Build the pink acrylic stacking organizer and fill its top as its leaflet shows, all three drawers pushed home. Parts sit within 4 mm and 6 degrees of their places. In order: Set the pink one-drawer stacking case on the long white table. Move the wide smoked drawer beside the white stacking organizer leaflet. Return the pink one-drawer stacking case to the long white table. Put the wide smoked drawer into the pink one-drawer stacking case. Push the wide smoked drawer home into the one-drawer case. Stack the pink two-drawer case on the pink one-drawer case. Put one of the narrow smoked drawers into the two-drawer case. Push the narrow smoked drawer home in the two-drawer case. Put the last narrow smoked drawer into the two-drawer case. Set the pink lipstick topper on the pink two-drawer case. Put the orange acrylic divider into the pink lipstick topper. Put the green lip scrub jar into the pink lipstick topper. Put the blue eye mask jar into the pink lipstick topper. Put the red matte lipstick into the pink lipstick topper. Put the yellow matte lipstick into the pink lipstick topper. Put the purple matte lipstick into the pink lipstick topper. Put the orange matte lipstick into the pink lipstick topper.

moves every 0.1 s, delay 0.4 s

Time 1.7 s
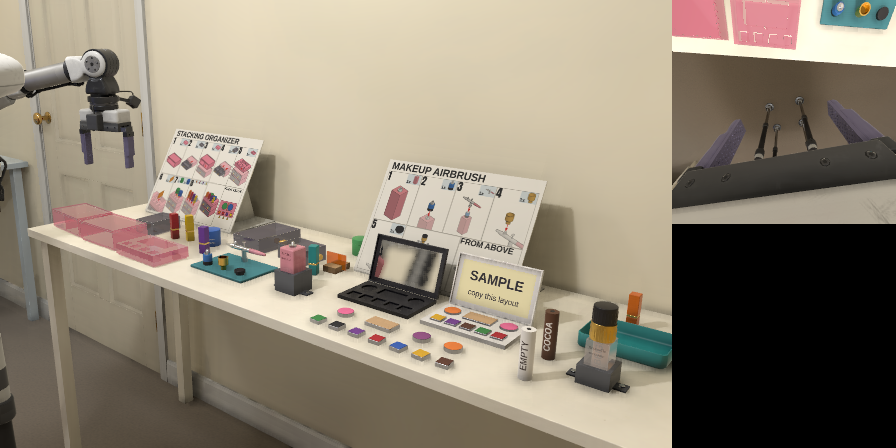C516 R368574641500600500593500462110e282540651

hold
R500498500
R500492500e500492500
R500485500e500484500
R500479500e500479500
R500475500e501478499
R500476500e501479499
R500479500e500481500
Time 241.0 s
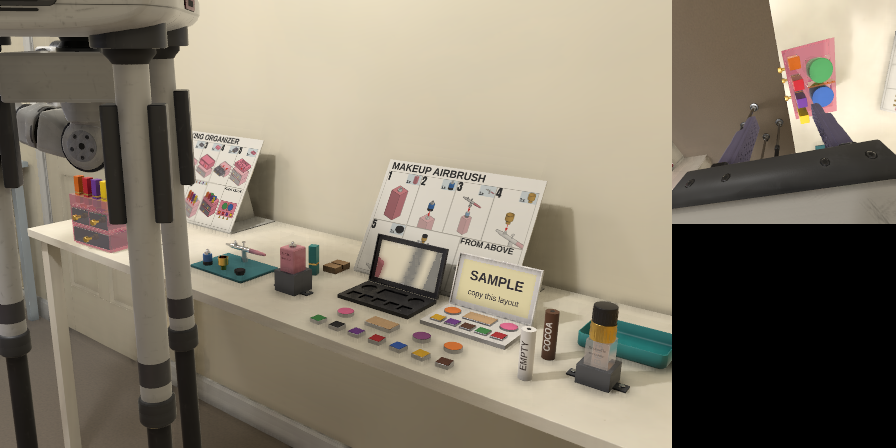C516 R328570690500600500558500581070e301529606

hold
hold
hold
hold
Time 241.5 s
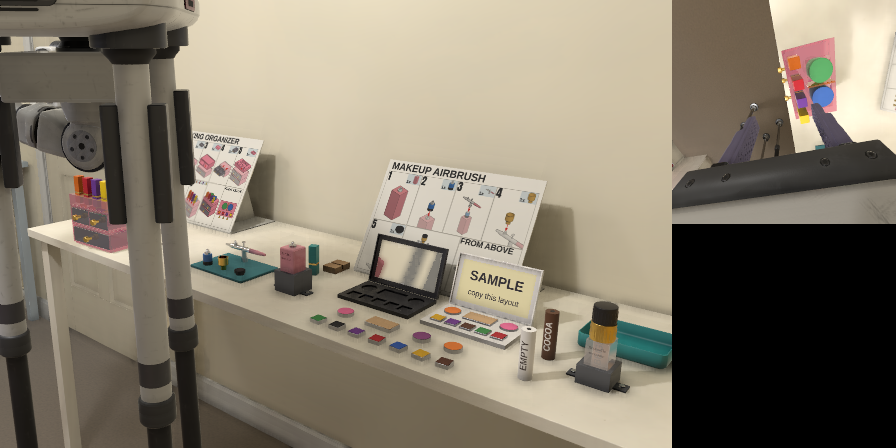C516 R328570691500600500558500581070e301529606

done
